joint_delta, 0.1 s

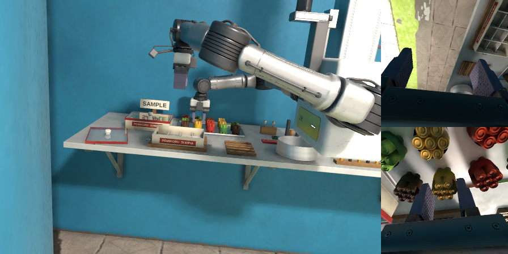R joints 84 82 -93 100 87 -82 109, 440 -527 64, 0 0 -100, -100 1 0, 38. L joints 108 4 -89 77 108 -96 74, 513 -71 286, 0 0 -100, 0 -100 0, 94. Torso joints 278. Base. Camera 443 997 407, 2 -97 -24, -100 -4 8

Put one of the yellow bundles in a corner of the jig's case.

R526502529509511457511498 B500500500
